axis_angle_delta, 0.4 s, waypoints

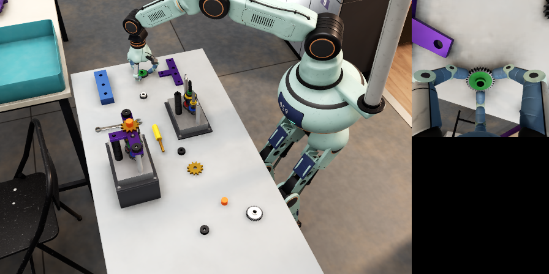R 455 -480 1, 0 0 -100, 98 -20 0, 46, tips 0 -31 134, 27 15 134, -27 16 134. Base. Camera 899 843 1147, -33 -58 -75, -87 49 1

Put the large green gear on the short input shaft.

position: 0.0 0.0 -0.8; rotation: 0.38 0.91 -0.16 0.1; gripper: 2.6; thumb: 0.0 0.7 -0.4; index: -1.0 -0.5 -0.6; middle: 0.9 -0.6 -0.6
base: 0.0 0.0 0.0
